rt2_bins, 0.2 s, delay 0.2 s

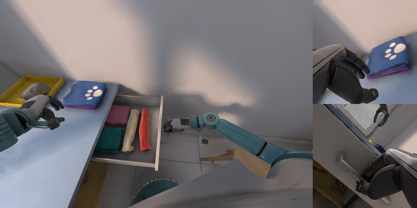R 407 -163 625, 22 48 -85, 36 77 53, 0, tips 15 42 123, 21 53 124, 4 49 125. L 533 240 839, 26 -3 -97, -96 -9 -26, 34, tips 15 -22 124, 21 -72 125, 4 -71 125. Base. Head -20 54. Camera 202 -25 1205, 55 -20 -81, -34 -94 0

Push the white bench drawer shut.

0 133 138 127 128 128 128 255 128 128 128 128 128 128 128 128 128 128 128 128 128 128 128 163 128 128 128 128 128 128 128 128 128 128 128 128 128 128
